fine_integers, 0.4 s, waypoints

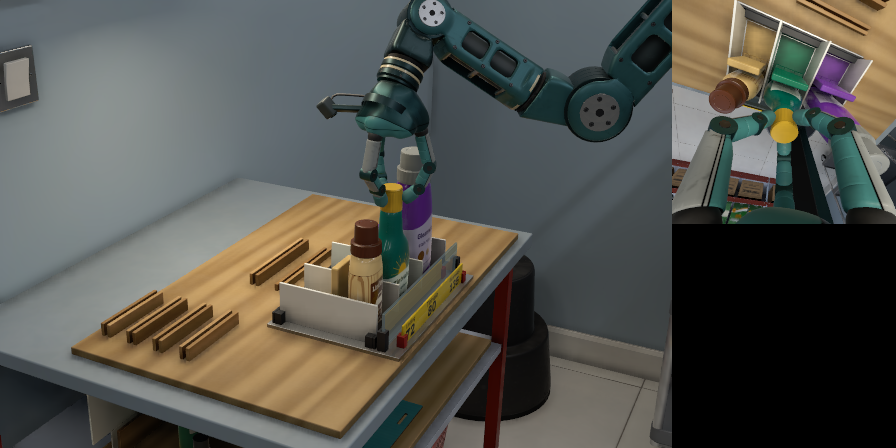R 554 -33 1057, 0 -2 -100, -68 -73 1, 26, tips 0 -20 152, 18 10 153, -20 12 152. Base. Camera 734 1192 1519, -8 -92 -38, -100 8 0
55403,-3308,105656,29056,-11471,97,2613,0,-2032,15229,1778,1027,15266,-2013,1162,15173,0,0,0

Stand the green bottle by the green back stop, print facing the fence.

55358,-3251,105312,29030,-11311,36,1114,0,-560,14560,180,228,14528,-312,562,14373,2,0,-1
